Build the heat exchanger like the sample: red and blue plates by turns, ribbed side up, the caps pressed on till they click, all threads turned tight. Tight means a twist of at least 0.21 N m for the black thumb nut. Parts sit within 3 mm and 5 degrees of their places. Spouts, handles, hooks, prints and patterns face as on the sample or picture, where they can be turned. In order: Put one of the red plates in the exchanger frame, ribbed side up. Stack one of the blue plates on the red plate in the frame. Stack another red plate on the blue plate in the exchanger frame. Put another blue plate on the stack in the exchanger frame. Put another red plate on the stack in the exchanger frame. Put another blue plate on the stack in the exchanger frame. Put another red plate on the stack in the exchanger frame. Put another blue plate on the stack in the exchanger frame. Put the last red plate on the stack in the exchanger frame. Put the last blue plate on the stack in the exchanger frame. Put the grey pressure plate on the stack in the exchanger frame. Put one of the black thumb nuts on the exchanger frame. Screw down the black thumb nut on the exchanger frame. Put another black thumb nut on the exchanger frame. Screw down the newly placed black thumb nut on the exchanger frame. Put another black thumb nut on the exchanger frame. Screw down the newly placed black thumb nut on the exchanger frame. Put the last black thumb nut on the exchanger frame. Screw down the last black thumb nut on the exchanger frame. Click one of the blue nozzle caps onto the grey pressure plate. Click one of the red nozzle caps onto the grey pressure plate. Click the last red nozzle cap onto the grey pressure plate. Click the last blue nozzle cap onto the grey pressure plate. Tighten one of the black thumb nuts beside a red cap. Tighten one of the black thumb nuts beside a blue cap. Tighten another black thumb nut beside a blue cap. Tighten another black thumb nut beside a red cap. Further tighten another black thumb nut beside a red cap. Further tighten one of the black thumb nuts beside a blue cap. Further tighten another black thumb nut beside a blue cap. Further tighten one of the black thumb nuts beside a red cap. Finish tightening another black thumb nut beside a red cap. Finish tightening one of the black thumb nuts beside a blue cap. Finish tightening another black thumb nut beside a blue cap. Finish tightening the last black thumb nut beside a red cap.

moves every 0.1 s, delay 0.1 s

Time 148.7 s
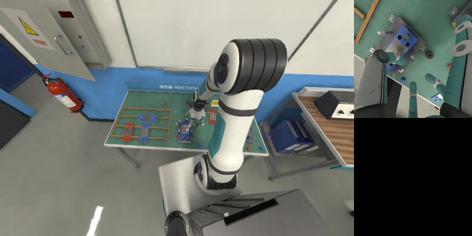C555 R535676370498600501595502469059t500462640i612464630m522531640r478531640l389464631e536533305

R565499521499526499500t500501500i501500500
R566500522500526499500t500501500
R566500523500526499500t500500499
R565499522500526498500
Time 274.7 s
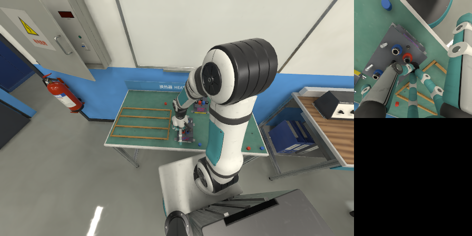C555 R505677354500600500402500518008t500489647i613463629m507509647r493510646l390465632e527532299

R501500499500448500500
R501499500500448500500
R501500500500451500500
R501504499500468500500
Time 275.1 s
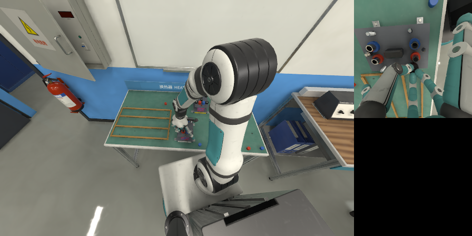C555 R505677354500600500417500444008t500489647i613463629m507509647r493510646l390465632e527532299

R501508499500490500500
R501507499500517500500
R501507499500540500500
R501507499500551500500t500499500
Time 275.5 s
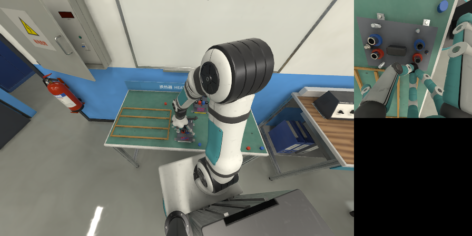C555 R505678354500600500417500444007t500489647i613463629m507509647r492510646l390465632e527532300

R501507500500553500500m499500500
R501507500500553500500
R501507500500553500500r501500501
R501506500500553500500t500501500m499500500r500499500l497499497
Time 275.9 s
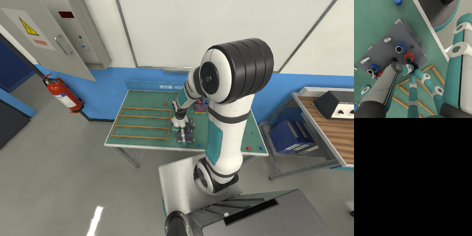C555 R505678354500600500401500517006t500489646i613463629m507508646r493510646l390465632e527532300

R502506500500553500500t500504498i498501502m497498498r501497498l499499499
R502506500500553500500t500506496i494502505m495496497r502496497l502501502
R501506500500554501500t500505497i493503506l505502504
R502505500500554500500t500504498i494502505r503497498l507502505
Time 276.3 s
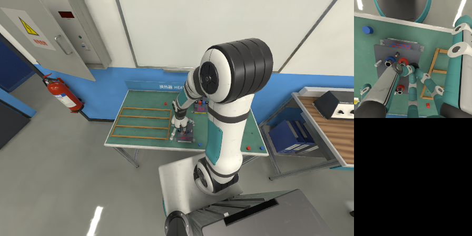C555 R505678354500600500442500581001t500493643i609464632m508505644r494507644l391465633e527532300

R503504499500553500500t500506497i494502505m493498498r504496498l506502505
R503504499500553500500i494502505l506502504
R503504499499553500500i494502504l506502504
R503504499499553500500t500504498i494502504m493499498r503498498
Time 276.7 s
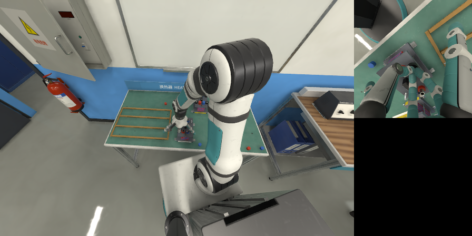C555 R505678354500600501516499599000t500494643i602467638m508503644r495506644l399467639e527532300

R503504498499553500500t500503499m494501499r502499499l505501503
R503504498500553500500t500502499i495502503m495501499r501500499l505501503
R502504498500553500500t500501500m495502500r501500500
R502504498500553500500
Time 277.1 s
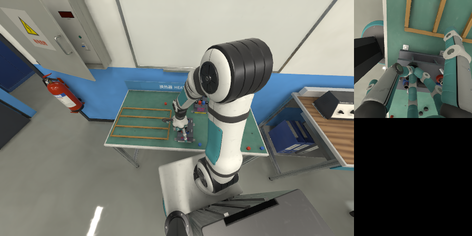C555 R505679354500600501580500560000t500494644i596469642m509503644r495506644l405469643e527532300

R502504499499553500500t500500501i498501501r501500500
R502504499499553500500m496503500l499500499
R502505499499554500500t500499501m496503501r500501501
R503505499500554500500t500498501i502499499l497500498
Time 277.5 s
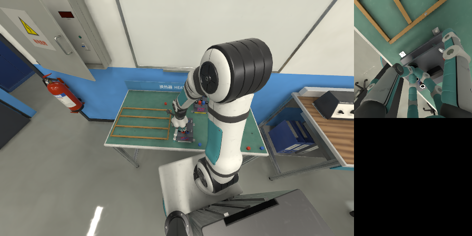C555 R505679354500600500599500486000t500494644i594470643m508504644r495506644l406469643e527532301

R503505499500553500500t500497501i505498497m497503501r499502501l496499497
R502505499500552500500i507498496l494498496
R502505499499540500500t500497502i507498495m498504502r499502502l493498496
R502504499499519500500t500499501i505498496m497503501r500501501
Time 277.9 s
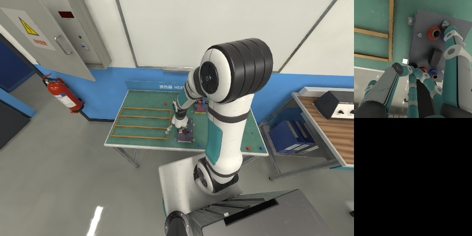C555 R505679354499600501563501422000t500493644i599468640m507504644r494506644l401468640e527532301

Rt500501500i500500499m496502500r501500500l500499500
Ri496501502l503501502
Ri495501503m497502500
R502500498t500499501i499500501m498503501r500501501l499500500
R502493498t500495502i506498496m500506502r498504502l494498495
